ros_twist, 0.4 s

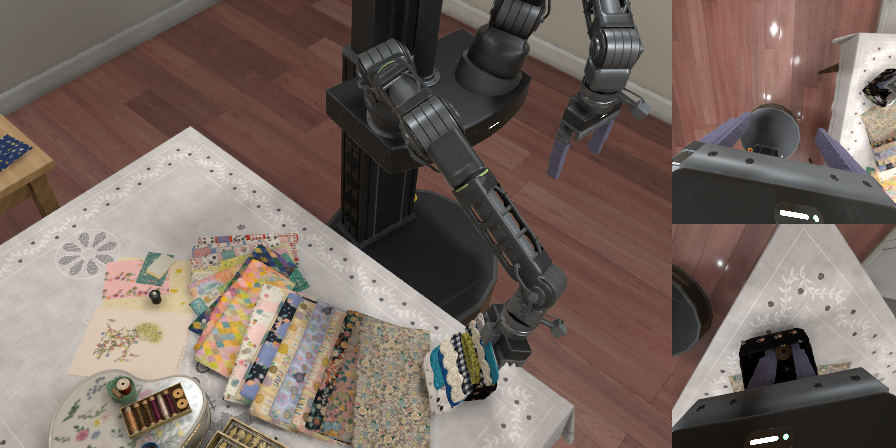R 617 -379 53, -7 -30 -95, 88 -46 8, 26. L 462 -33 318, 0 0 -100, 0 -100 0, 110. Camera 992 -997 1295, -52 37 -77, 58 81 0

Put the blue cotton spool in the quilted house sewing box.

right_twist: {linear: {x: -0.003, y: -0.008, z: -0.026}, angular: {x: 0.00, y: 0.01, z: 0.02}}
right_gripper: {position: 0.041}
left_twist: {linear: {x: 0.000, y: 0.000, z: 0.000}, angular: {x: 0.00, y: 0.00, z: 0.00}}
left_gripper: {position: 0.110}
